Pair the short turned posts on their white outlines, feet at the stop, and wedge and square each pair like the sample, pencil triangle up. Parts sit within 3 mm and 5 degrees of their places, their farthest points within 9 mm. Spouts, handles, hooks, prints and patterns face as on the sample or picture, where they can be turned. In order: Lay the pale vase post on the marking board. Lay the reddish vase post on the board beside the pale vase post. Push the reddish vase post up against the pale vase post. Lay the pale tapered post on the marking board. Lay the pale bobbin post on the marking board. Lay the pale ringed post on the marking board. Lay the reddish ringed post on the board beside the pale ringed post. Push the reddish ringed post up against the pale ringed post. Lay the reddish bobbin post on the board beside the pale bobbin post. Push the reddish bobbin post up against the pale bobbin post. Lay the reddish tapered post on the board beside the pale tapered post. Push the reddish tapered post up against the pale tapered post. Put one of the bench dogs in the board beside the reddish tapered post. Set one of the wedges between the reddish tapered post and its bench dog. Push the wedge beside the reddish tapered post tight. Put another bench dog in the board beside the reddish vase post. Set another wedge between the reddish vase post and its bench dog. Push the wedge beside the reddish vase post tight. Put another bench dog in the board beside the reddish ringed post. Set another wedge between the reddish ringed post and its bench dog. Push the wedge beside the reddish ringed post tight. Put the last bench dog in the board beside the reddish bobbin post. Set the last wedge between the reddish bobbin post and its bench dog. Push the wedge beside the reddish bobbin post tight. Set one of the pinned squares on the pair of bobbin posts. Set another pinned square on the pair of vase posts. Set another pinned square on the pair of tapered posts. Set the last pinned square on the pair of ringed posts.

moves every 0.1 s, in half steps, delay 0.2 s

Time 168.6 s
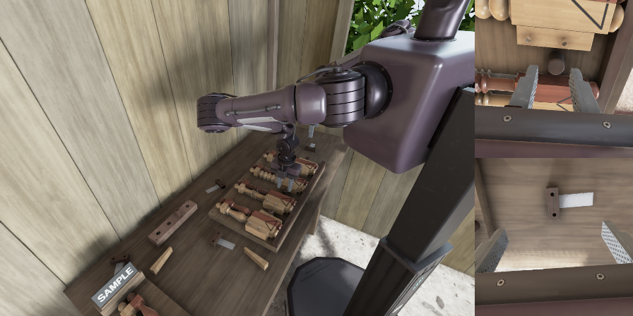C536 R589655513499600500549501587110e646543487 L535663422501600500585499447036e478562386

L409470447498462501540
L401490443500460500540
L400498441500458500540
L401498443498458501540
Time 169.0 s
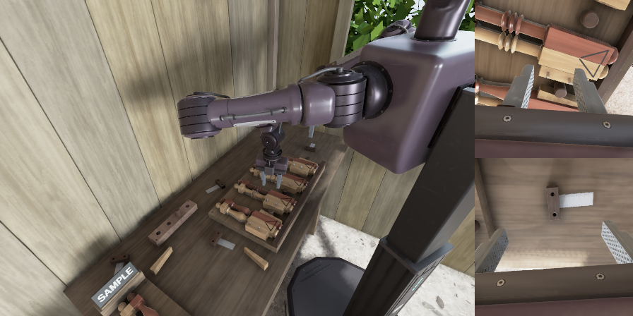C536 R589655513499600500549501587110e646543487 L516655411501600500596499471060e474555359

L402498444500458503527
L404500443501458502500
L404500443500460500500
L402498444498460501500
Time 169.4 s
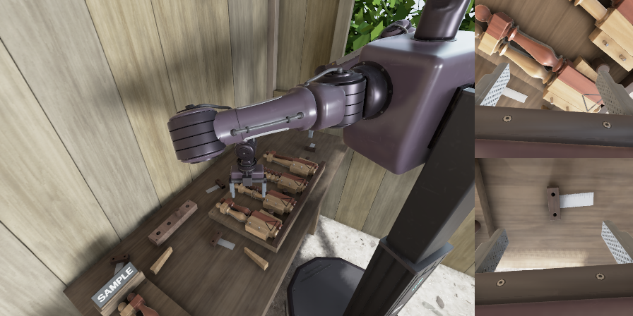C536 R589655513499600500549501587110e646543487 L494655399500600500600500503101e479551335

L402498444498458501500
Re497502502 L402498444501458502500e521500463
L402498444501460502500e518504473
L402498444500460503500e508502487
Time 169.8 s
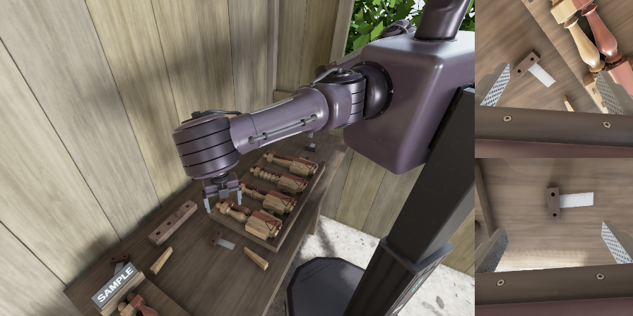C536 R589655513499600500549501587110e646543487 L471655386500600500594500535101e485549323

L402498442498458501500e502500499
L402498444500458500500e495502506
L403498446501460502500
L405498445500460503500
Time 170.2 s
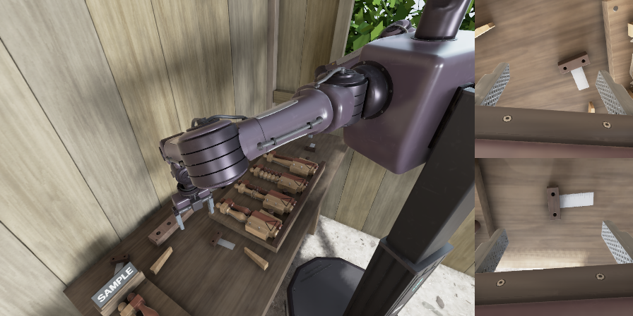C536 R589655513499600500549500587110e646544487 L449655374501600500578499563101e486549321

L405508445498460501500
L410522449500462500500
L430546459498470501500
L450562471500480503500
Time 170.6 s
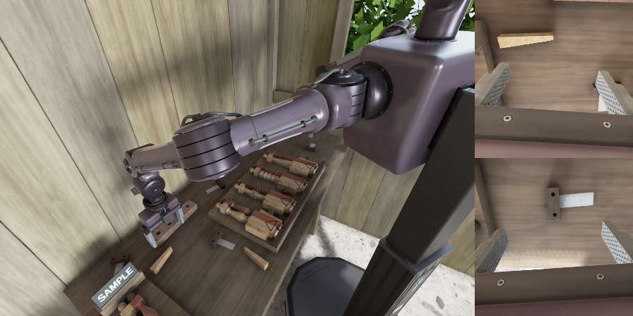C536 R589655513499600500549500587110e646544487 L430657364501600500558499581101e484550325

L474556484500490503500
L494540492500496503500
L503520498
hold
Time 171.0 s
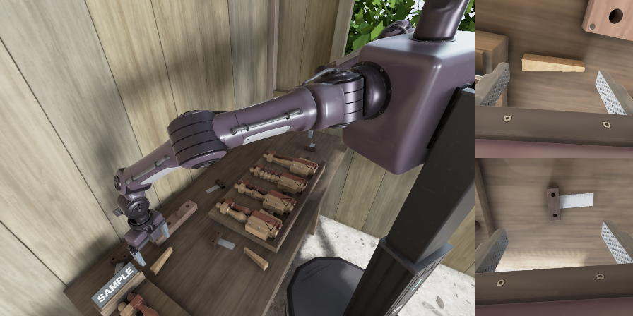C536 R589655513499600500549500587110e646544487 L420670358500600500547500588101e477554339

hold
hold
L504508499500500500500
L506522498
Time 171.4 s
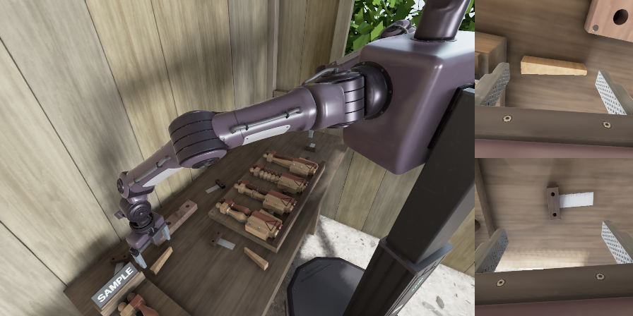C536 R589655513499600500549500587110e646544487 L420671358500600500547500588101e477554339

L508532497
L509538499
L506534498500498500500
L504524499
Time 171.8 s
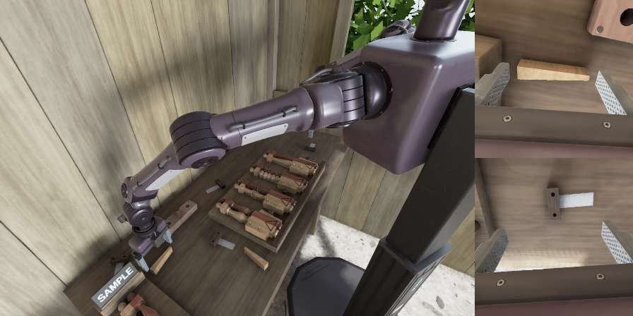C536 R589655513499600500549500587110e646544487 L421678358500600500547500588101e476557343

L503512500
hold
hold
L504496499500500500460
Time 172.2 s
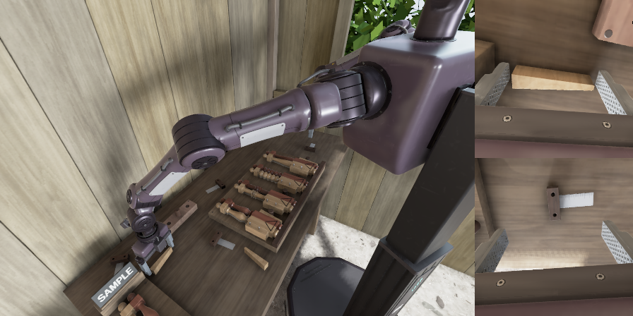C536 R589655513499600500549500587110e646544487 L421682358500600500546500589101e476559346

L503498498500500500460
L502498499500500500460
hold
L503496500500500500460
L504496499500500500490
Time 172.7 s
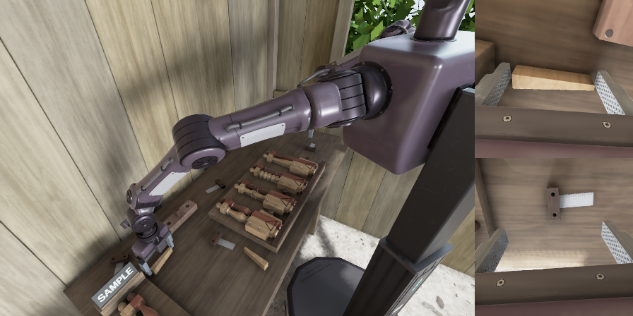C536 R589655513499600500549500587110e646544487 L421682358500600500546500589093e476559346

L504498499500500500490
L502498499500500500490
hold
hold
hold
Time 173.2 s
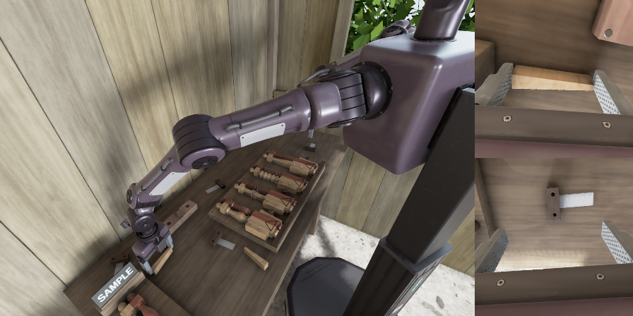C536 R589655513499600500549500587110e646544487 L421682358501600500546500589092e476559346

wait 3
L504496499
hold
L504496499
hold
hold
L504480499501502502500
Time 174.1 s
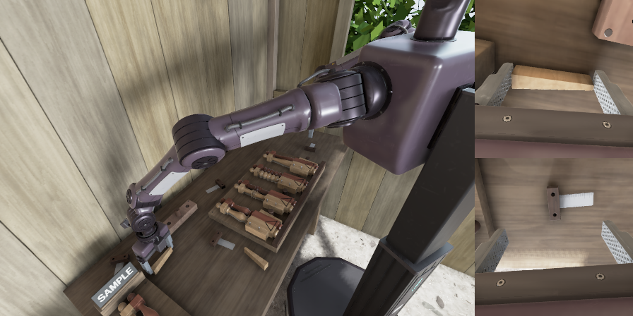C536 R589655513499600500549500587110e646544487 L421682358501600500546500589092e476559346

L508458501501504502500
L524432510500510500500
L543416523499518498500
L569424539500528500500
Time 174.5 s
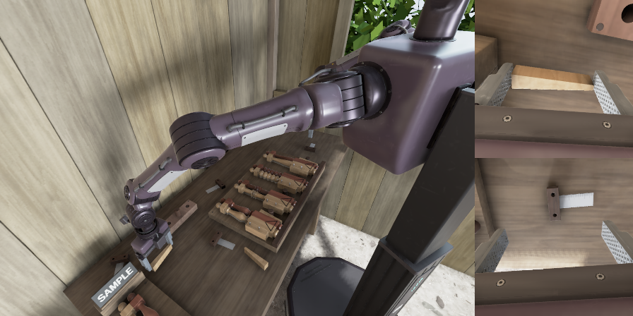C536 R589655513499600500549500587110e646544487 L423674359500600500549500587092e478554338

L590444551500540500500
L600468559499546498500
L603486562500548497500
L604494564502548499500
